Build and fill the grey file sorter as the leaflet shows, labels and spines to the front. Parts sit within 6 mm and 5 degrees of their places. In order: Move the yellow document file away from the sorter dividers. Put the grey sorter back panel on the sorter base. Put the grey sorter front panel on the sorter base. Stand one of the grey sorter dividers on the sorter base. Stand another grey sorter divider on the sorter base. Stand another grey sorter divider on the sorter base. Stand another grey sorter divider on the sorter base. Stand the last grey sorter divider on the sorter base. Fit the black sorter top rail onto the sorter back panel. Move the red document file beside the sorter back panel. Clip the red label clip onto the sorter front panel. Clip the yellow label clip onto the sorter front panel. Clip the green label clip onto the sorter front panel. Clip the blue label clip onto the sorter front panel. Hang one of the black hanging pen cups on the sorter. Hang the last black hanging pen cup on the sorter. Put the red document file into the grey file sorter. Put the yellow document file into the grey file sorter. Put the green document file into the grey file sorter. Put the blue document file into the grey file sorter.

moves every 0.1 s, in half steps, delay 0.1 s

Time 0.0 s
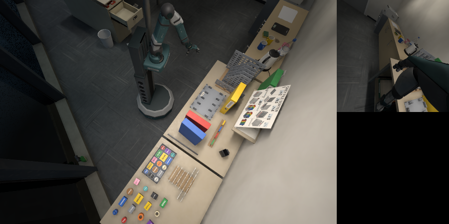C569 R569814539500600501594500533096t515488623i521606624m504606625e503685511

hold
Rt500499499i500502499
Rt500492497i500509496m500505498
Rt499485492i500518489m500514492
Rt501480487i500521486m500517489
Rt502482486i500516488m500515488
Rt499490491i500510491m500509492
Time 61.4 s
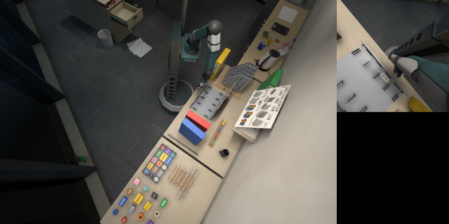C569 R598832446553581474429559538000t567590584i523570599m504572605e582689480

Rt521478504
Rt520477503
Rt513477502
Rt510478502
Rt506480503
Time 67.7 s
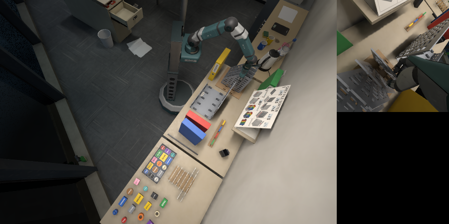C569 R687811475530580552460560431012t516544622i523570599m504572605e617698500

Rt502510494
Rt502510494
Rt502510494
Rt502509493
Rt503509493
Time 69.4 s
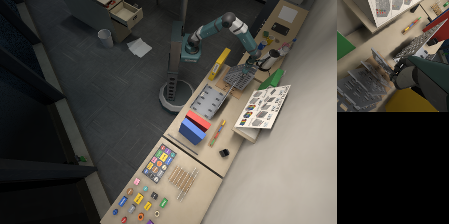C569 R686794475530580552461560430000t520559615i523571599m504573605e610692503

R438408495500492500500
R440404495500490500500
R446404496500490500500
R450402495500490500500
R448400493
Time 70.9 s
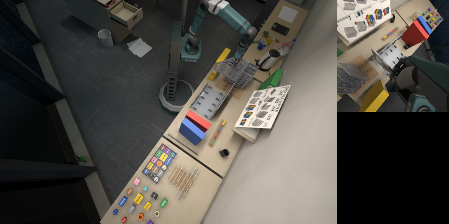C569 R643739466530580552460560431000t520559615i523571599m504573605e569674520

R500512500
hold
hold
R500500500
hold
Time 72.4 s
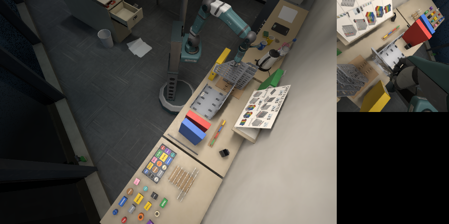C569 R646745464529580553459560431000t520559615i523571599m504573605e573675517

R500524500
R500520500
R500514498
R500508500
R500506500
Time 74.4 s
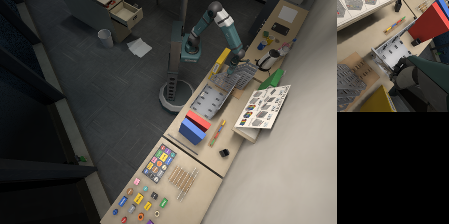C569 R646783464529580553459560431000t520559615i523571599m504573605e583678508

R500548500
R500550500
R500550500
R498550500
R498542500
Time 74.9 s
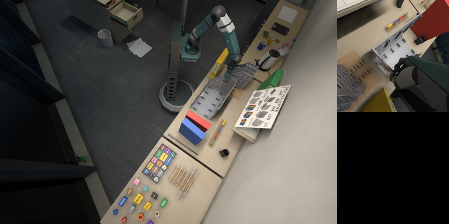C569 R646799464529580553459560431000t520559615i523571599m504573605e589681503

R500530500
R500516500
hold
hold
hold
R500506500500498500500
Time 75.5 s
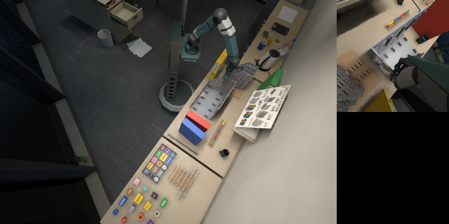C569 R646804464529580553459560431000t520559615i523571599m504573605e592683500

R500512500500496500500
R500516500
R500516500
R500510500
hold
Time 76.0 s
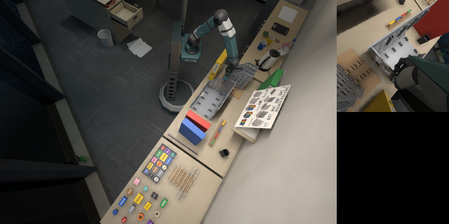C569 R646807464528580553461560431000t520560615i523571599m504573605e594684498

hold
R500506500t501508495
R500512500
R500516500
R500514500500502500500
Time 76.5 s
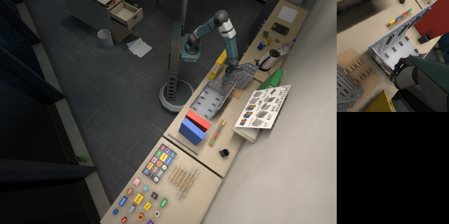C569 R646810464528580553461560431000t520560615i523571599m504573605e595685497

R500508500
hold
hold
Rt497490505i500499500m500499500
Ri500499500m500499500
Rt497490505i500501500m500501500
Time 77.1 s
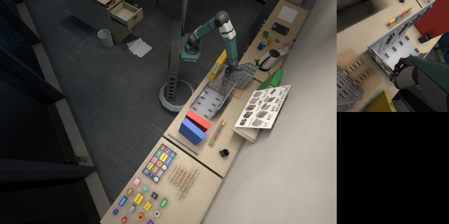C569 R646811464529580553460560431000t519557617i523571599m504573605e595685497

Rt498489505i500501500m500501500
Rt499494503
Rt499496502
Rt500498501
hold
Rt500499501
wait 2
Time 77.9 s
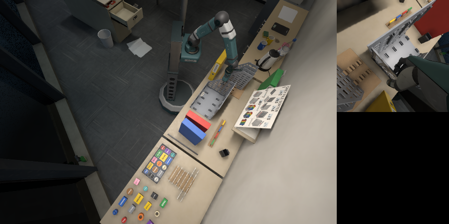C569 R646811464529580553460560431014t516544623i523572599m504573605e596685497

R497492495
R495480493500502500500
R497458495
R502438500
R519434510
R541444518500498500500
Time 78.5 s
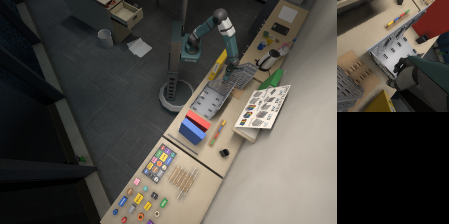C569 R645803463530580553459560431014t516544623i523572599m504573605e591682500

R568466527500496500500
R585486534
R593498537500498500500
R592500539
R590500539
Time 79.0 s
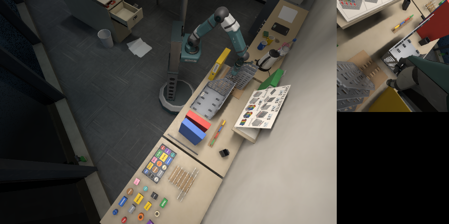C569 R663795470528580553461560430014t516544623i523572599m504573605e597684504

R590500539498502498500
R590500539498504498500
R587498538
R570500531
R547504523498502498500
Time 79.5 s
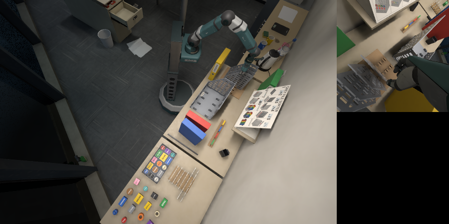C569 R685795480529580552460560431014t516544623i523572599m504573605e610691505

R523502510
hold
hold
hold
R498512502
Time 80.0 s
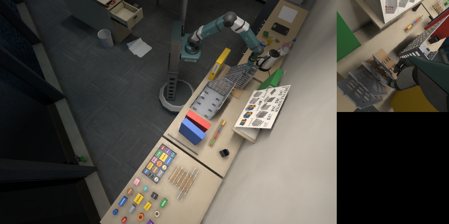C569 R694795483531580552460560431014t516544623i523572599m504573605e614693506

R495526503500500502500
R495534503
R498536500
R500538500500500500500
R500538500
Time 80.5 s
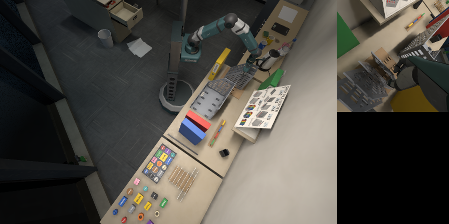C569 R693802484530580552460560431014t516544623i523572599m504573605e616695505

R500536500
R500532502
R502522502
R502512502
hold
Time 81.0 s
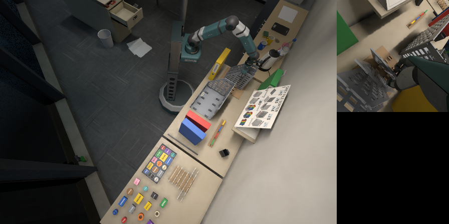C569 R694810484530580552460560431014t516544623i523572599m504573605e619698504

R500502500
R500500500
hold
Rt502511496
Rt502511495
Rt502511495
Rt502510495
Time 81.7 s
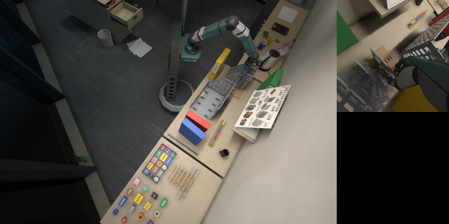C569 R694811484530580552460560431007t518551621i523572599m504573605e620699504

Rt502510494
hold
Rt501506495
Rt502508494
Rt502509494
Ri500499500
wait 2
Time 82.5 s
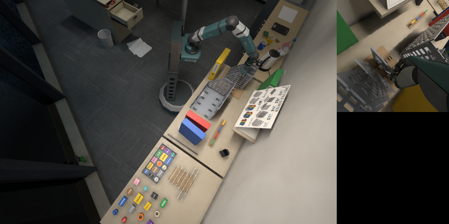C569 R693811484530580552460560431000t520561615i523572599m504574605e620699504

R500496500
R500492500
R500482500
R500474500
R500464500
R500454500
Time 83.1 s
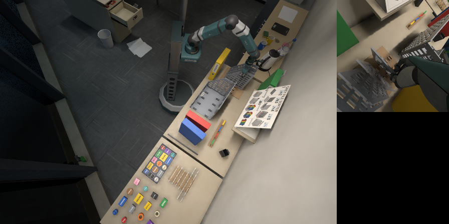C569 R694807484530580552460560431000t520561615i523572599m504574605e618697505

R500448500
R498442500
R484428497498498498500
R471414493497494495500
R457408490497492493500
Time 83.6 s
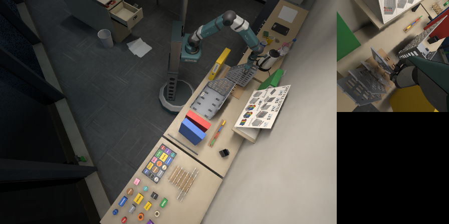C569 R692790484531580552461560430000t520561615i523572599m504574605e612691507

R451410489497492495500
R450412487499494496500
R448412484498494498500
R446412482498494498500
R445414480
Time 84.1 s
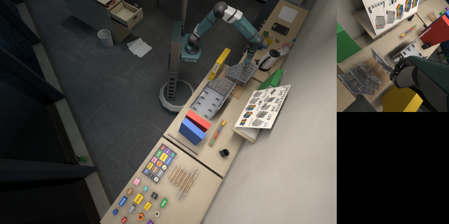C569 R678766480532580552468560427000t520561615i523572599m504574605e593680512

R445416476500498502500
R444418473
R439424468
R435428464501500504500
R433434457503502507500
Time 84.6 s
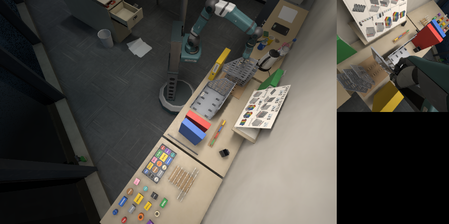C569 R664747475531580551469559426000t520561615i523572599m504574605e578675516

R430444451503504507500
R425458445503506505500
R421472441503506505500
R420490437503508505500
R424506435504508503500
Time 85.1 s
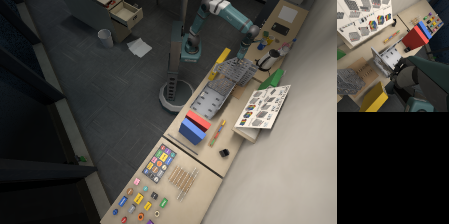C569 R643733460530580552463560429000t520561615i523572599m504574605e572674518

R446524451502506502500
R471534472
R488534490
R496528497
R500520498
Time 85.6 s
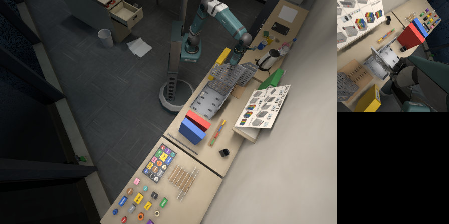C569 R633739452530580552459560431000t520561615i523572599m504574605e570674516

R500512498
hold
R500500500
hold
hold
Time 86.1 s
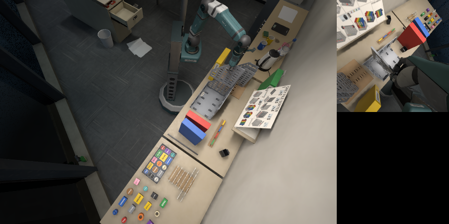C569 R633742451531580552460560431000t520561615i523572599m504574605e571674516

hold
R498500498
R497498495
R495498493502500502500
R495498493
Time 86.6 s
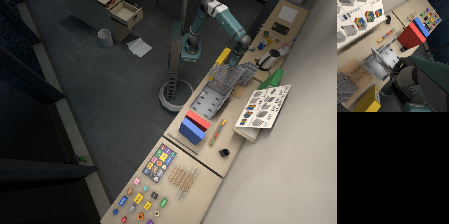C569 R632742451530580552460560431000t520561615i523572599m504574605e571674516

R497500493
R497500495
R496500497
hold
hold
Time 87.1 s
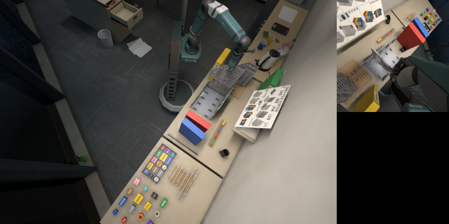C569 R631742449530580553459561432000t520561615i523572599m504574605e571675515

hold
R502500500
R502500498
R507502497
R509504496
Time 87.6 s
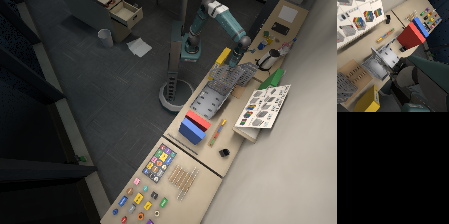C569 R632742449530580553459561432000t520561615i523572599m504574605e571675515

R511508494500498500500
R509512496
R505520497
R500526500
R500526500
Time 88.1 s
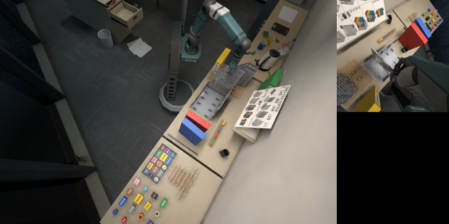C569 R634746448529580553460561431000t520561615i523572599m504574605e573675513

R500522500
R500518500
R498514500
R498510500
R500506500
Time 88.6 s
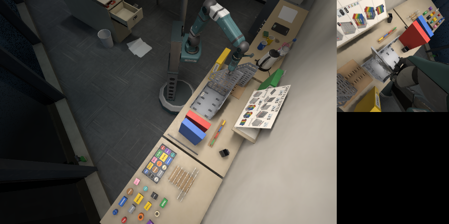C569 R634751448529580553460561431000t520561615i523572599m504574605e574675512

hold
hold
hold
R500512500
R500528500
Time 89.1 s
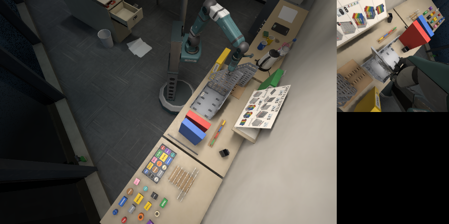C569 R634752448529580553460561431000t520561615i523572599m504574605e574675512

R500544498
R500556498
R500564500
R500568500
R500572500500502500500
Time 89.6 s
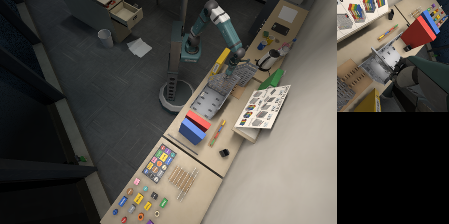C569 R634766448529580553460561431000t520561615i523572599m504574605e576676509

R500572500
R498570500
R498566500
R500558500
R500552500
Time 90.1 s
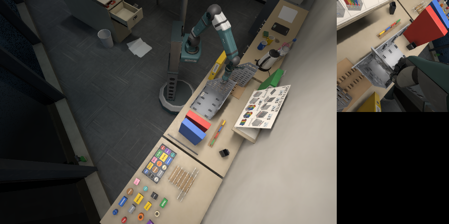C569 R634783448529579553459561432000t520561615i523572599m504574605e581679503

R500548500
R500548500
R500550500
R500552500
R500544500
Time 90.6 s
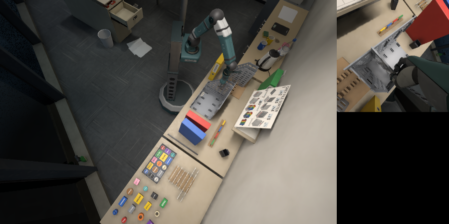C569 R634798448529579553459561432000t520561615i523572599m504574605e585682496

R498530502
R498514502
R500504500
hold
hold
R500506500500498500500
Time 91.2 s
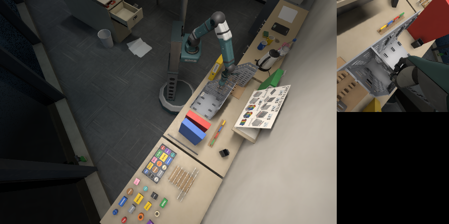C569 R634804448530580553459561432000t520561615i523572599m504574605e588684493

R500512502500496500500
R500516500
R500516500
R500510500
hold
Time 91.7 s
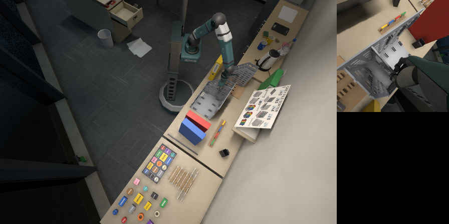C569 R634807448529579554460561431000t520561615i523572599m504574605e589685491

hold
R500506500
R498512500
R498516500
R500514500
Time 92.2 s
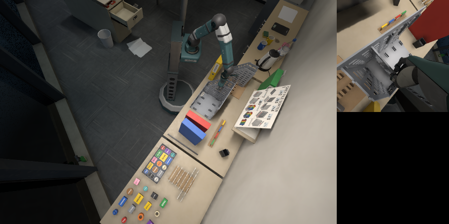C569 R634809448529579554460561431000t520561615i523572599m504574605e590686491

R500508500
hold
hold
Rt498490506i500499500m500499500
Rm500499500
Rt497489505i500501500m500501500
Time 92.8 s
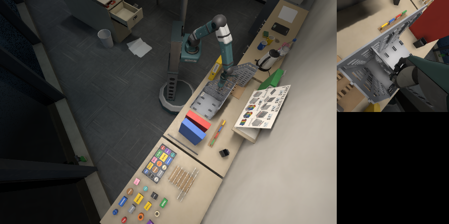C569 R634811448529579553460561431000t520560616i523572599m504574605e591687490

Rt497489504i500501500m500501500
Rt498491503
hold
hold
hold
